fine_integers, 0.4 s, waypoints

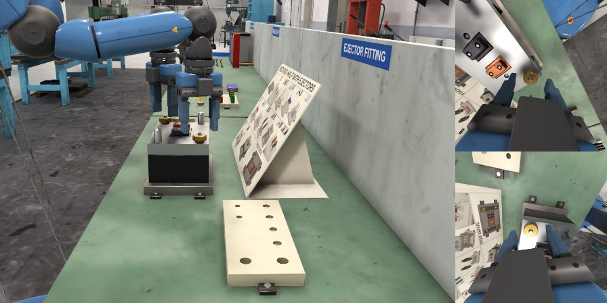R 569 -78 158, 0 0 -100, -94 -35 -1, 60. L 474 93 158, 0 1 -100, -69 73 1, 60. Base. Camera 588 -1007 398, 5 95 -31, 100 -4 2
56941,-7800,15794,-25786,17855,-29,5976,47367,9332,15848,-11620,29147,135,6045,0,0,0

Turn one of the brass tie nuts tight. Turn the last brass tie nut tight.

55193,-11611,19543,-25791,17858,-25,5976,44912,12888,19153,-14416,27860,114,6045,-9,10,2
